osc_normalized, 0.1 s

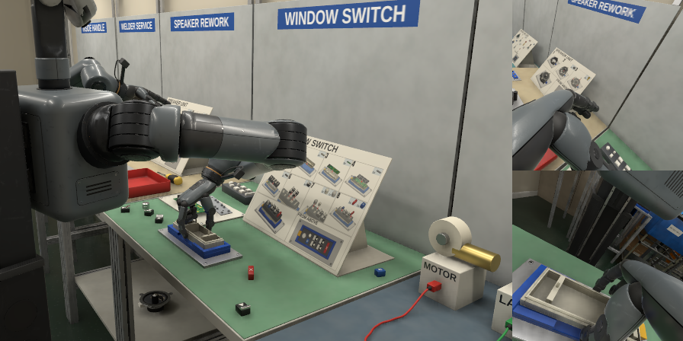R 356 -86 38, -6 -10 -99, -91 42 2, 33, tips 17 11 123, 26 77 125, 6 45 64, -14 43 57. L 518 223 316, 57 -63 -53, -74 -68 2, 96, tips 17 13 122, 29 -106 123, 6 -107 125, -18 -107 121. Base. Camera -463 -955 521, 75 61 -26, 63 -77 2

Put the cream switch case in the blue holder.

[0.000, 0.000, 0.000, 0.012, -0.006, 0.001, 0.63, 0.000, 0.000, 0.000, 0.000, 0.000, 0.000, 0.000, 0.000, 0.000, 0.000, 0.000, 0.000, 0.000, 0.000, 0.000, 0.000, 0.000, 0.000, -1.00, 0.000, 0.000, 0.000, 0.000, 0.000, 0.000, 0.000, 0.000, 0.000, 0.000, 0.000, 0.000, 0.000, 0.000, 0.000]
